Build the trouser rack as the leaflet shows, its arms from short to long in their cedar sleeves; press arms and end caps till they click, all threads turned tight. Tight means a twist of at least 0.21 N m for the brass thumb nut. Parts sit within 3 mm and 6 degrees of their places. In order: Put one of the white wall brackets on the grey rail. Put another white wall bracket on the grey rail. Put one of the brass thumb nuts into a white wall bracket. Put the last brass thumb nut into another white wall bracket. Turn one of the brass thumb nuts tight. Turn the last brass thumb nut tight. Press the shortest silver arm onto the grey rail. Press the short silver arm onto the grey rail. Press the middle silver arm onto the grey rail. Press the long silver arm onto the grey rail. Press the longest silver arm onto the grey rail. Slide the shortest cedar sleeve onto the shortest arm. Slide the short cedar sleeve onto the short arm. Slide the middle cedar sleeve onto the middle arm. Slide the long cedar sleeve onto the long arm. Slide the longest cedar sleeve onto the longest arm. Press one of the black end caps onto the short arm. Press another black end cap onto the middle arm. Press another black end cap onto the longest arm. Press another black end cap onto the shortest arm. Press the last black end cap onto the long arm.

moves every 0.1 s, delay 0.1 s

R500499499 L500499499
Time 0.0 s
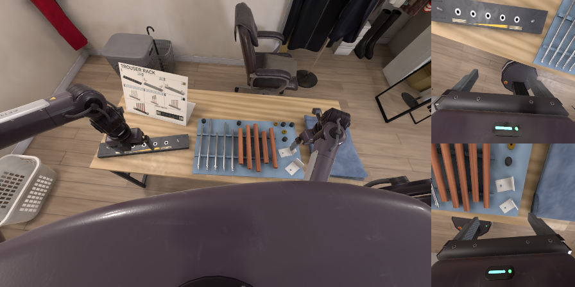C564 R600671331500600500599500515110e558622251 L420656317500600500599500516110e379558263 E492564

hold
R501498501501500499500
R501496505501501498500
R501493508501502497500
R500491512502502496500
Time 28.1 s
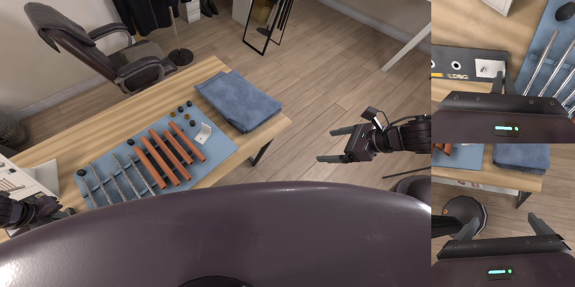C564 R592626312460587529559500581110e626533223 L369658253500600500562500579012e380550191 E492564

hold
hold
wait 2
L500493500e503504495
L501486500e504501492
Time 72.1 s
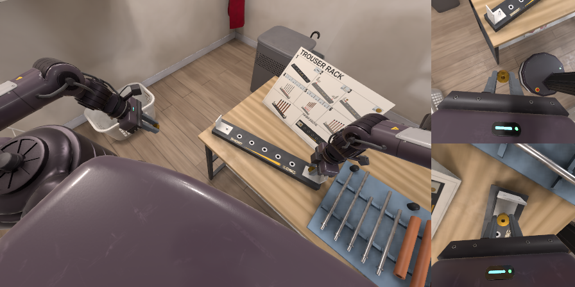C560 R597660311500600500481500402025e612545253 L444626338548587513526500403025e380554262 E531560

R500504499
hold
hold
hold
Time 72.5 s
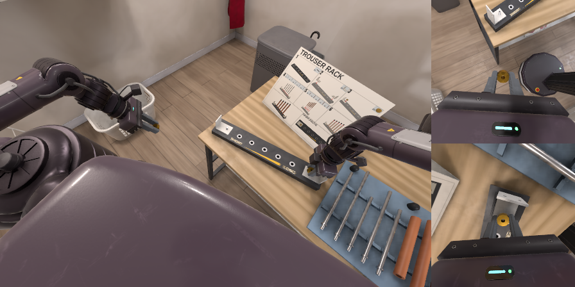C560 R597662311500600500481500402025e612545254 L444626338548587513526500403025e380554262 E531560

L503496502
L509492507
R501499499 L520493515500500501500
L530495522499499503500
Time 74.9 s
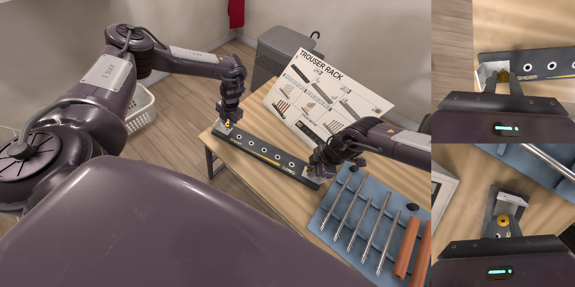C560 R596662311500600500481501402025e611546253 L512657364500600500575500434025e450555338 E531560

hold
L499501499
L498503499500499500500
L498504499
L499504500
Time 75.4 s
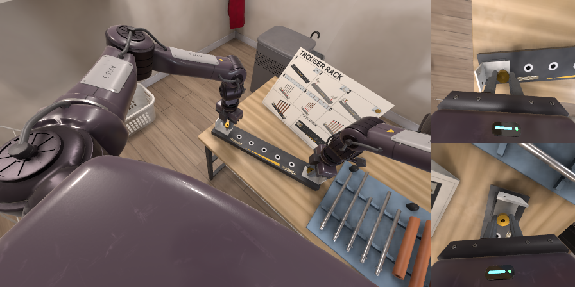C560 R596662311500600500481500402025e611546253 L512658364500600500575500434025e450556338 E531560

L499504499
L499505499
L500505499
L500504499
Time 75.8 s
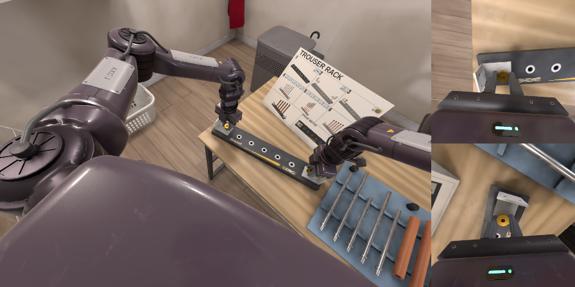C560 R596662311500600500481500402025e611546253 L512661364500600500576500435025e450557338 E531560

L500502499500500500500
hold
hold
R500501499 L500500499
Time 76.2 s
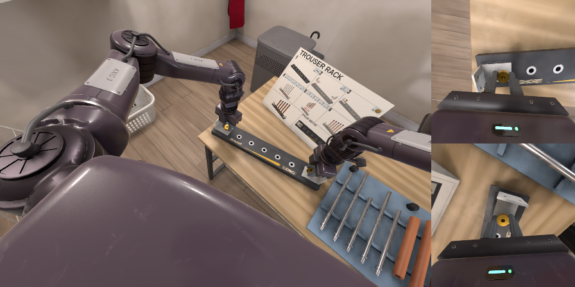C560 R596662311500600500481500402025e611546253 L512662364500600500576500435025e451558338 E531560

R500502499 L500502499
R500503499 L500503499
R500503499500504500500 L500502499500504500500
R501502499500524499500 L500500499500521500500
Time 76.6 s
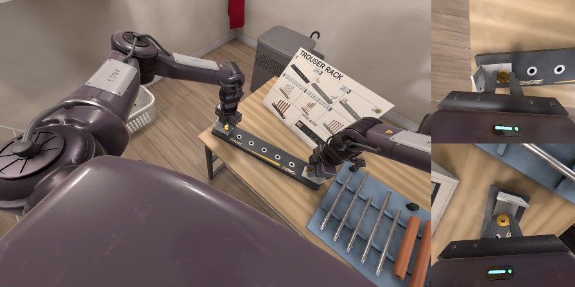C560 R596663311500600500480500402025e611547254 L512663364500600500575500434025e451558338 E531560

R500500499500545500500 L500501499500540500500e509491501
R500500499500553500500 L500501499500548500500
R500500499500555500500 L500501499500550500500
R500500499501555500500 L500501499500550500500e511488500
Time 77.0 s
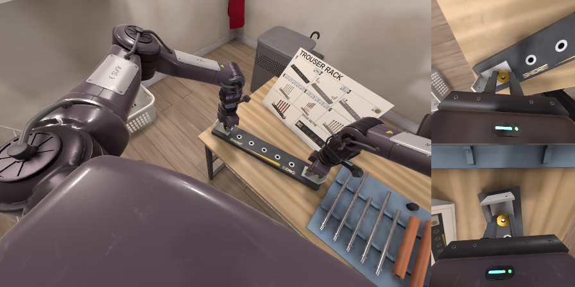C560 R596664311500600500432500427025e612551252 L512664364500600500534500406025e453555339 E531560

R500500499501555500500 L500501500500550500500
R500500498500555500500 L500501500501550500500
R500500498500555500500 L500501500501550500500e507497500
R500500498500556500500 L500501500500551500500e505503500
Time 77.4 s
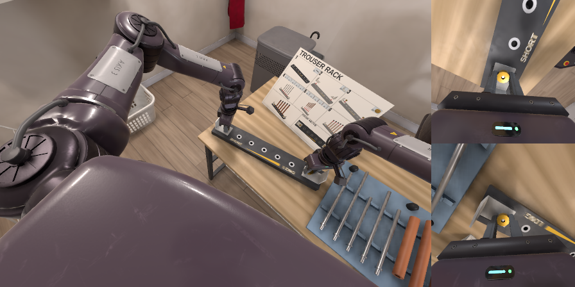C560 R596664311500600500400500502025e614558249 L512664364500600500460500408025e456550339 E531560

R499500498500556500500 L500501500501551500500e502503499
R499500499500555500500 L500501500501550500500e503504500
R499500499500555500500 L500501500500550500500e504504500
R499500499501555500500 L500501500500550499500
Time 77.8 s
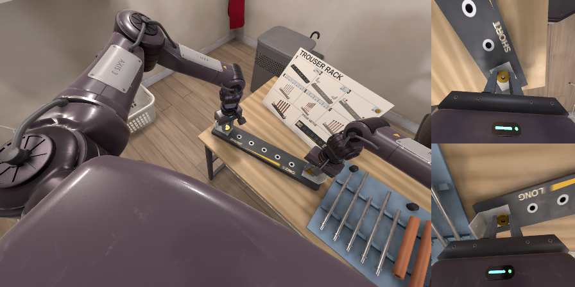C560 R596664311501600500444500583025e614565246 L512664364500600500404500471025e456550339 E531560

R499500499501555500500 L501501500501550499500e503501500
R499500499501555500500 L501501500501550499500e503503501
R499500499501555500500 L501501500500550499500e504503501
R499500499501555501500 L501501500500550499500e503505501
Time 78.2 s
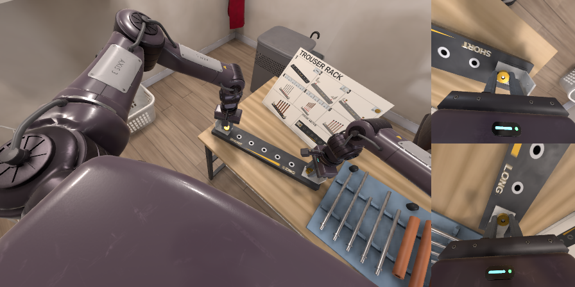C560 R597664311501600500515500599025e614568244 L512664364500600500407500536025e457549339 E531560

R499500499501555501500e498507500 L501501500501551499500e502503500
R499500499500555500500e498501502 L501501500500550499500e503502500
R499500500500555500500 L501501500500550499500e503504501
R499501500501555500500e499501502 L501501500500550499500e502503500
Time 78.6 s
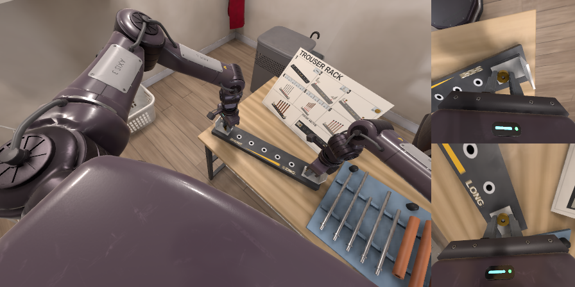C560 R596664311500600500584500555025e614571243 L512664364500600500458500591025e457549339 E531560

R499501500501556500500 L501501500500550499500e503504501
R500501500500555500500e499498502 L501501500500550499500e503503499
R500501500500555500500 L501501499500551499500e504501501
R500501500501555500500 L501501499500551499500
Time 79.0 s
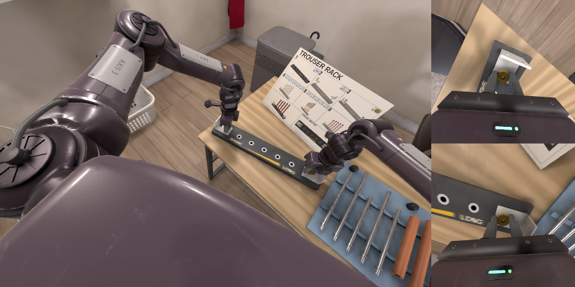C560 R596664311500600500596500474025e614571244 L512664364500600500532500595025e457550339 E531560

R500501500501552500500 L501501499500547499500
R500500499500532500500 L501501499500529500500
R500500499501511500500
hold
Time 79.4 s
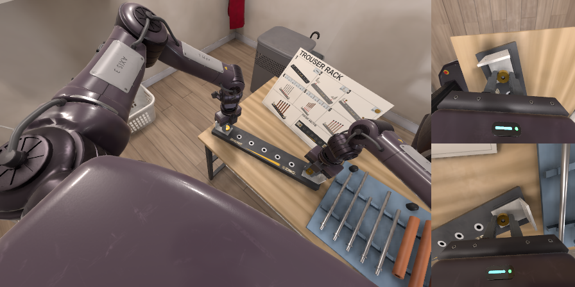C560 R596664311500600500556500417025e613575242 L512664364500600500583500556025e459547339 E531560

hold
R500501500500500500511 L501501499500500499511
hold
hold
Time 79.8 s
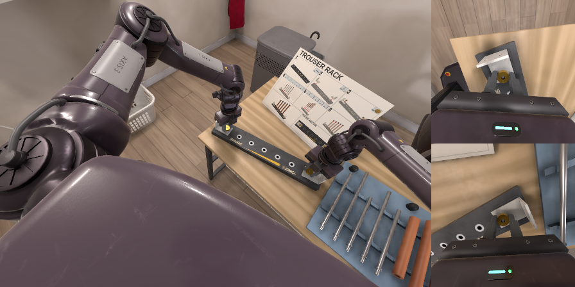C560 R596664311501600500556500417025e613575242 L512664364500600500583500556025e459547339 E531560

hold
hold
R500500499
R499498499501496500500 L499498499500496500500
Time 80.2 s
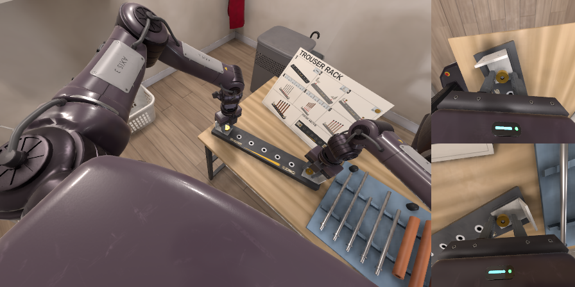C560 R596665311500600500556500417036e613575242 L512664364501600500583500556036e459547339 E531560

R499498499500476500500e501493504 L499498499500476500500
R499499499500455500500 L499499499500455500500
R500499500500447500500 L499500499500447500500
R500499499500445500500 L499500499500445500500
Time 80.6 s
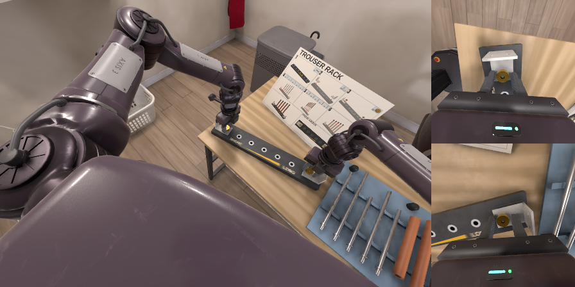C560 R596664311500600500581500442036e614572243 L512664364501600500558500581036e456549339 E531560

R499499498500445500500e500488507 L499500499500445500500
R500499499500445499500 L499499499500445500500
R500499499500445499500 L499499499500445500500
R499500499500445500500 L499500499500445500500
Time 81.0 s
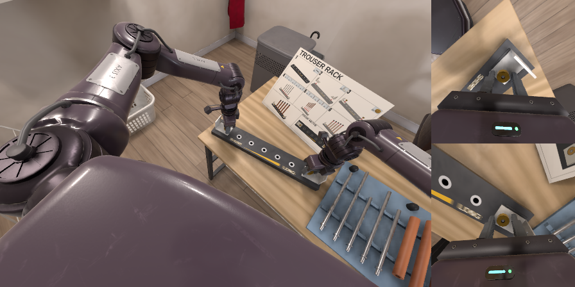C560 R596664311501600500595499532036e614567244 L512664364501600500468500595036e452557338 E531560

R499499499500445500500 L500499499500445500500
R499499499500445500500e498487510 L500499499500445500500
R500499499500445500500 L500500499500445500500e500509498
R500499500500445500500 L499500499500445500500
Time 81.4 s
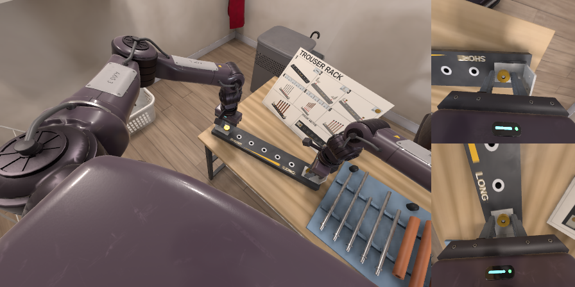C560 R596664310500600500548500587036e614563246 L512664364501600500412500548036e450561338 E531560

R500499499500445499500 L500499499500445500500
R500499499500445499500 L500499499499445500500
R499499499500445500500 L500499499500445500500
R499499499500445500500e496487508 L499499499500445500500
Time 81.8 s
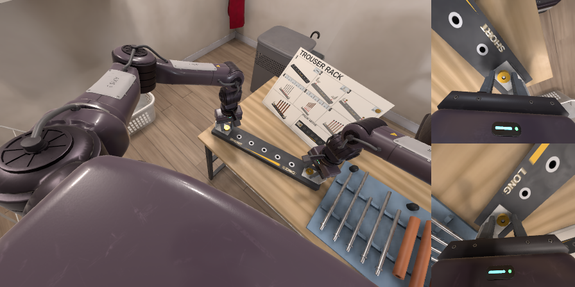C560 R596664311501600500467500594036e614557249 L512664364500600500406500466036e449566337 E531560

R500499498500444500500 L499499499500445500500
R500499499500445500500 L500500499500445500500
R500499499500445500500e493486511 L500500498500445500500e504508498
R500499499500445500500e495491508 L500499499500445500500
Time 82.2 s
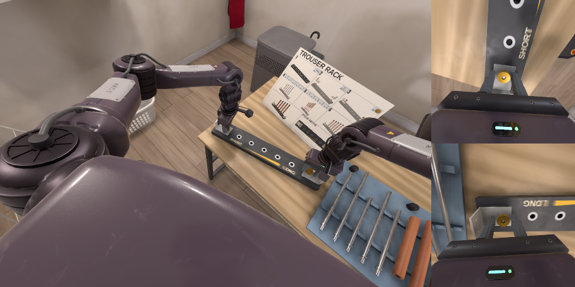C560 R596664311500600500404500527036e612549252 L512664364500600500473500404036e448571335 E531560

R500499499500445500500e498501503 L500499499500445500500e504503499
R500500499500445500500e499503503 L499499498499445500500
R500500499500445500500e498501502 L500498499499445500500e504500500
R499499499500445500500e499503502 L499500499500445500500
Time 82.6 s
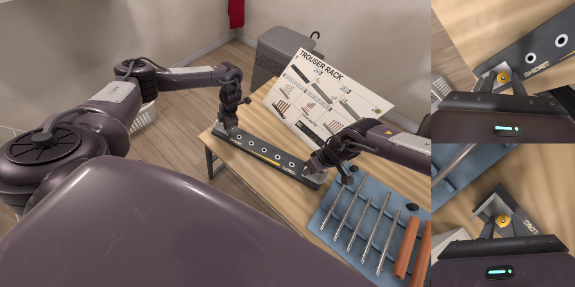C560 R596664311500600500410500455036e612549253 L512664364500600500544500410036e448572334 E531560

R500499499500445500500e499502501 L500499499500445500500e503500500
R500500499500449500464e498501502 L499500498500448500464e504499501
R500499499500468500500 L500498500500468500500
R500499499500489500500 L500499499500490500500
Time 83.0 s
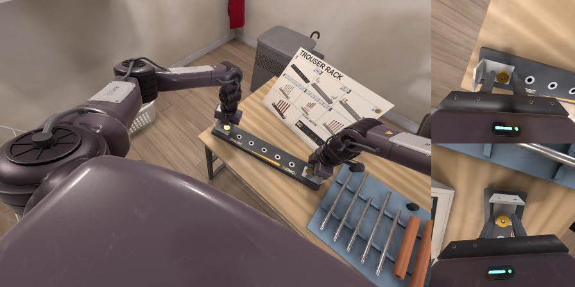C560 R596664311500600500477500403036e612549253 L512664364500600500597500477036e448572335 E531560

hold
L500499498500500500500
hold
R500499499500504500500 L500499498500504500500
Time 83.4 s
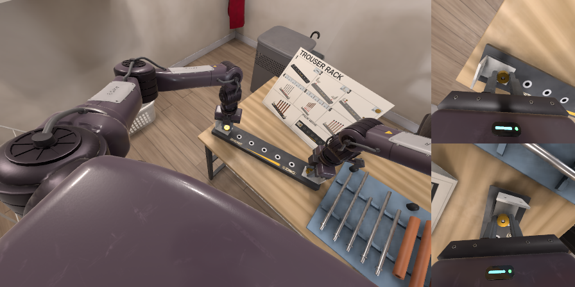C560 R596664311500600500481500402025e612548253 L512664364500600500598500481025e448572335 E531560

R499500499500524500500 L500499498500524500500
R499500499501545500500 L500500498500545500500
R500500499501553500500 L500500498500553500500
R500500499500555500500 L500500498500555500500e505489503
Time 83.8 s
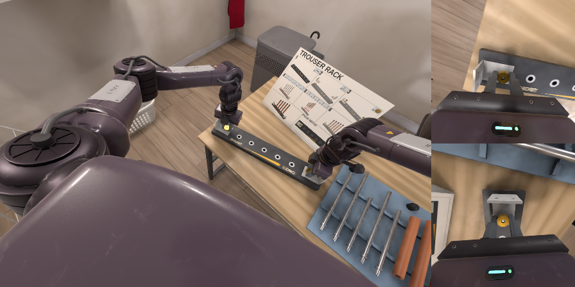C560 R596664310500600500448500414025e613551251 L512664364500600500586500448025e448571335 E531560

R500500499500555500500 L500500499500555500500
R500500499501555500500 L500500499500555500500
R500500499500555500500 L499500499500555500500
R500500499500555500500 L499500499500555500500e507488503
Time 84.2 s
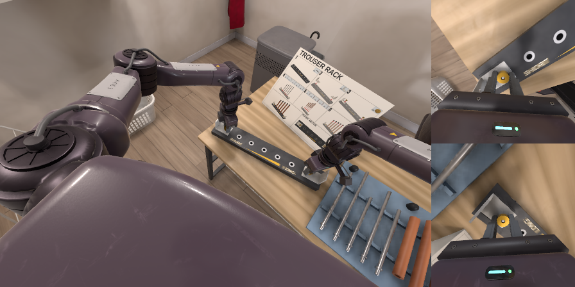C560 R596664311500600500402500482025e614558248 L512664364500600500519500402025e449566337 E531560

R500500499501556500500 L499500500500555500500
R500500499500556500500 L499500500500556500500
R500500499500555500500 L499500500500555499500
R500500499500555500500e498510499 L500500500500555499500
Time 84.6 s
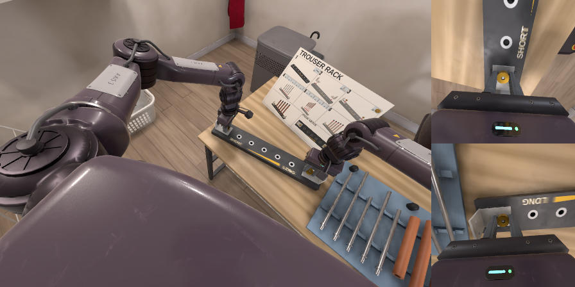C560 R596664311500600500421500562025e614564246 L512664364500600500438500421025e451561338 E531560

R500500499500555500500 L500500501501555500500
R500500499500555500500 L500500501501555500500e509487501
R500500499500555500500 L500500501501555500500
R500500499500555500500 L500500501501555499500
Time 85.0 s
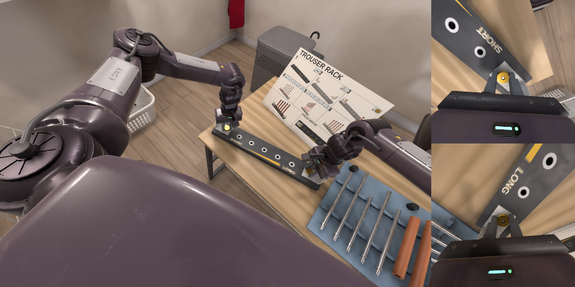C560 R596664311500600500494500600025e614568244 L512664364500600500400500494025e453556339 E531560

R500500499500555500500e498508498 L501500501500555499500
R500500499501555500500e499501502 L501500501501555499500
R500500499500555500500 L501500501501555499500e508492500
R500500499500555500500e499500502 L501500501500555499500e505499500
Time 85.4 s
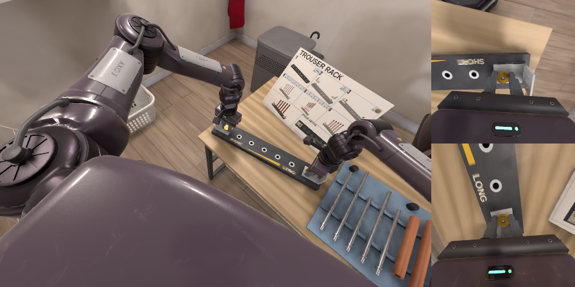C560 R596664311500600500578500563025e614572243 L511664364500600500437500578025e457550339 E531560

R500500499501555500500 L502500500500555499500e504502500
R500500499500555500500e499500502 L502500500501555499500e504502499
R500500499500555500500 L502500500500555499500e503504500
R500500499501555500500e499500503 L502500500500556499500
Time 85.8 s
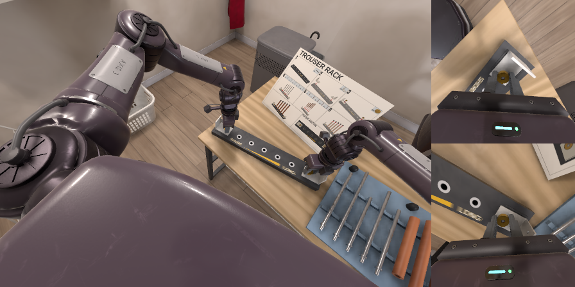C560 R596664311500600500600500494025e614572243 L511664364500600500505500600025e457550339 E531560

R500500499500556500500 L502500499500556499500
R500500499500552500500e498505501 L502500499500551499500
R500500499501532500500 L502500499500532499500
hold
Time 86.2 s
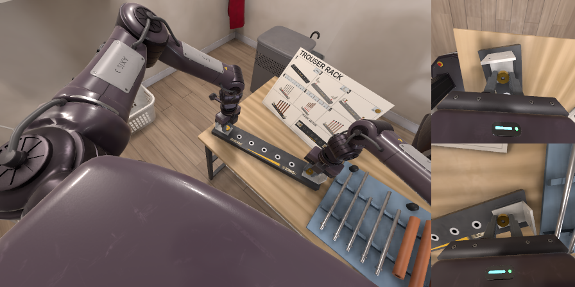C560 R596664311500600500564500423025e613573243 L511664364500600500577500564025e459546339 E531560

hold
R500500499500500500500
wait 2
R500500499500500500511 L501500498500500499511
hold
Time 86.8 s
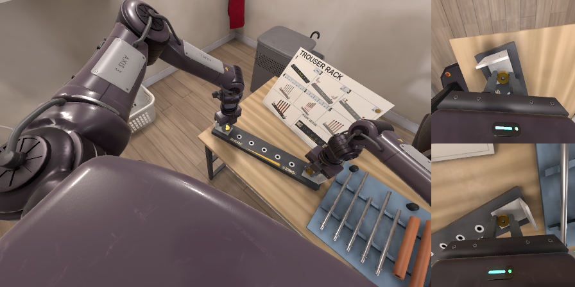C560 R596664311500600500556500417025e614573243 L511664364500600500583500556025e460546339 E531560

hold
hold
L501499499
hold
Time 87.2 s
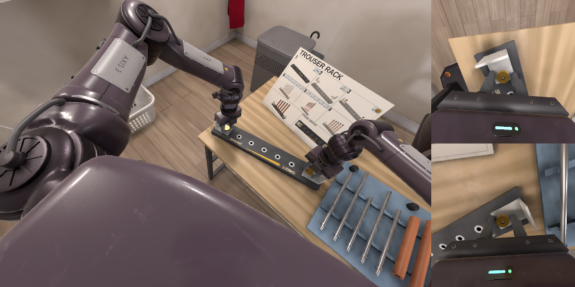C560 R596665311500600500556500417036e613573242 L512664364500600500583500556036e459546338 E531560

R498498499500496500500 L499499500500496500500
R499499499500477500500 L499499500500476500500
R499499499500456500500 L500499499500455500500
R499499500501446500500 L500500499500446500500
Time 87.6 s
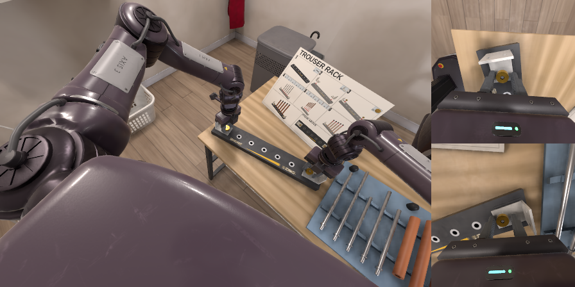C560 R596664311500600500574500433036e613572243 L512664364500600500566500575036e458547339 E531560

R499499499500445500500 L499499499500445500500
R500499499500445499500e500487508 L499499499500445500500
R500499499500444500500 L499499499500445500500
R500499499500445500500 L500500499500445500500
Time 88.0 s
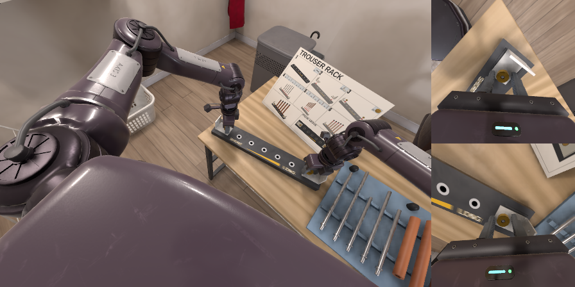C560 R596664311500600500599500512036e614568244 L512664364501600500488500599036e454553339 E531560

R499500499500445500500 L500500499500445500500
R499499499500445500500 L500499499500445500500
R500499499500445500500e498487508 L499499499500445500500
R500499499500445499500 L499499499500445500500
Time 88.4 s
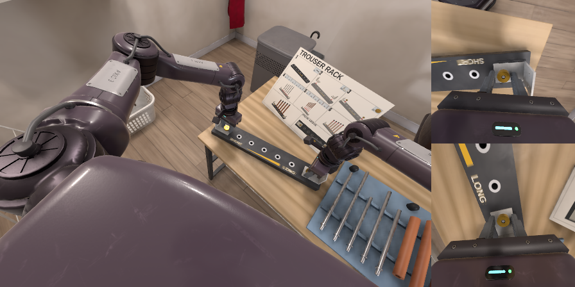C560 R596664311500600500548500588036e614562247 L512664364501600500412500548036e451560338 E531560

R500499499500445499500 L499500499500445500500
R500499499500445500500 L500500499500445500500e502510498
R500499499500445500500 L500499498500445500500
R499499499500445500500e495486511 L501499498500445500500
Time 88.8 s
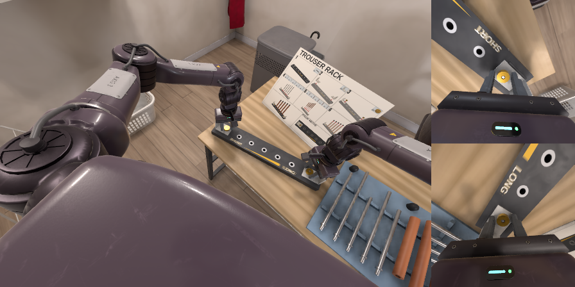C560 R596664311500600500477500597036e614558248 L512664364501600500403501476036e450564337 E531560

R499499499500445500500 L499500499500445500500
R500499499500445500500 L499499499500445500500
R500500499500445500500 L499499499499445500500
R500499499500445500500e496494507 L500499499499445500500
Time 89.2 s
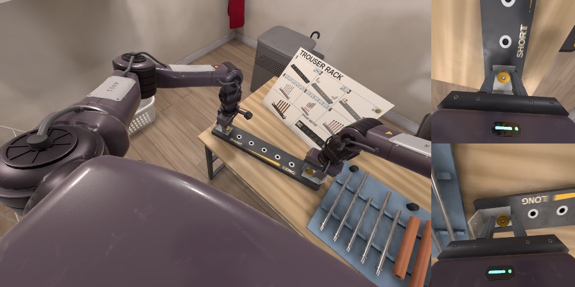C560 R596665311500600500407500537036e612550252 L512664364500600500463500407036e448570335 E531560

R500499499500445500500e498498503 L500499499500445500500e504507498
R500499499500445500500e498500504 L500499499500445501500
R500499499500445500500e498501502 L500499499500445500500e503503499
R500500499500445500500e499503502 L499500498500445500500
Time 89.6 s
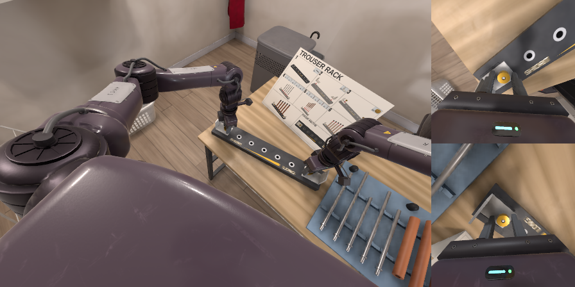C560 R596665311500600500406500465036e611549253 L512664364500600500535500406036e448572334 E531560

R500499499500445500500e499501502 L500499499500445500500e505499501
R499499499500445500500e498501502 L500499499500445500500
R500499499500449500464 L500498500500449500464
R500500498500468500500 L499500498499468500500
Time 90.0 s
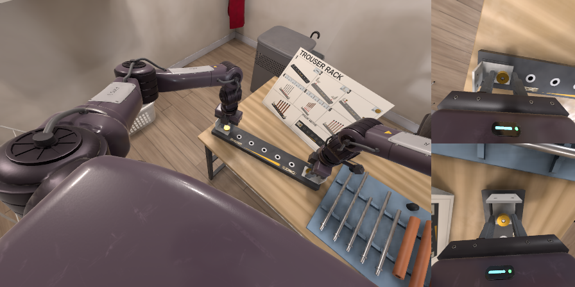C560 R596665311500600500472500404036e611548253 L512664364500600500596500472036e448574334 E531560

R500499499500489500500 L500499499500489500500
hold
hold
hold
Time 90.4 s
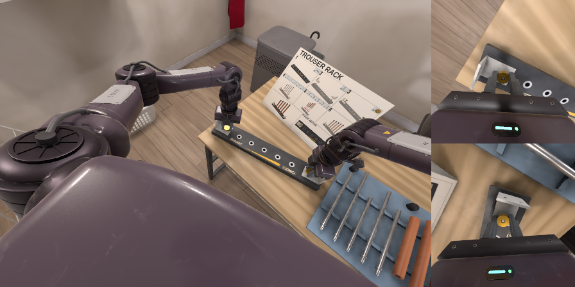C560 R596664311500600500481500402025e611547254 L512664364500600500598500481025e448574334 E531560

R500499499500504500500 L500499498500504500500
R500499499500524500500 L500499498500524499500
R500499499501545500500 L500499498500545499500e504491504
R500500499501553500500 L500499498500553500500
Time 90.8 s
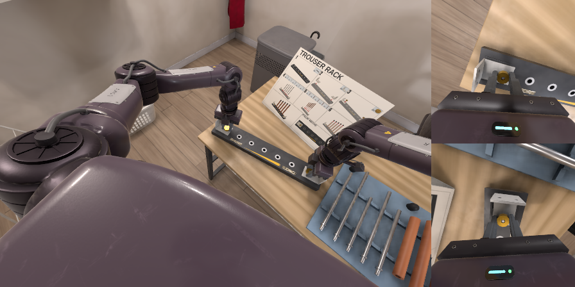C560 R596664310500600500457500410025e611549253 L512664364500600500590500457025e448574334 E531560

R500500499500555500500 L500499498500555500500
R500500499500555500500 L500499499500555500500
R500500499501555500500 L499499499500555500500
R500500499501555500500 L499499499500555499500e504489503
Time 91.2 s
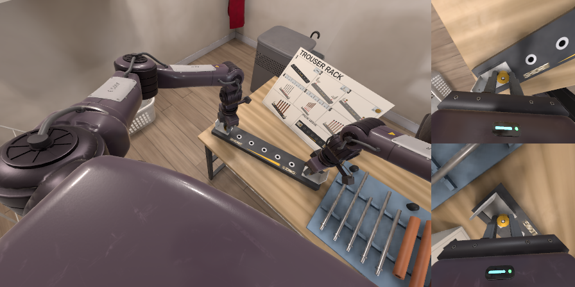C560 R596664311500600500402500482025e614557249 L512664364500600500518500402025e449569336 E531560

R500500499500555500500 L499499499500555499500
R500500499500555500500 L499499500500555500500
R500500499501555500500e499512499 L499499500501555500500
R500500499500555500500 L499499500501555500500
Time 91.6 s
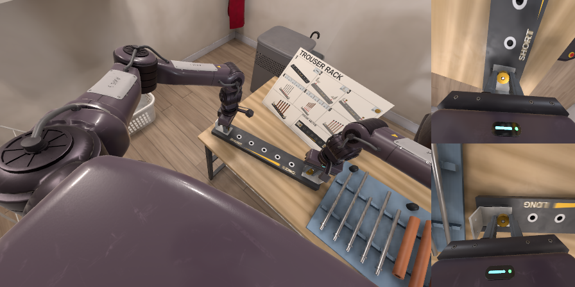C560 R596665311500600500421500561025e614562247 L512665364500600500439500421025e450564337 E531560

R500500499500555500500 L500499501500555500500e508487502
R500500499501556500500 L500499501500556500500
R500500499501556500500 L500499501501556499500
R500500499500555500500 L500499501501555499500
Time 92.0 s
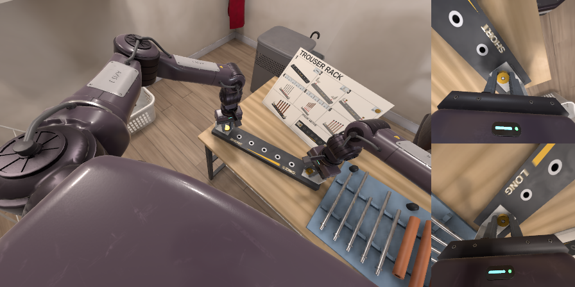C560 R596665311500600500483500599025e614566245 L512665364500600500401500484025e452560338 E531560

R500500499500555500500 L500499501501555499500
R500500499501555500500e498508499 L501499501501555499500e511487501
R500500499501555500500 L501499501501555499500
R500500499500555500500e499502500 L501499501501555499500
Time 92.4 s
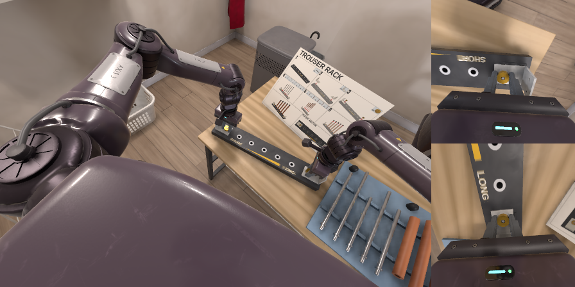C560 R596665311500600500570500571025e614572243 L511665364500600500429500571025e455553339 E531560

R500500499500555500500 L502499501500555499500
R500500499500555500500e499501501 L502499500500555499500e507496500
R500500499500556500500 L502499500500555499500e503502500
R500500499501555500500e499499502 L502499500500555499500e501503501
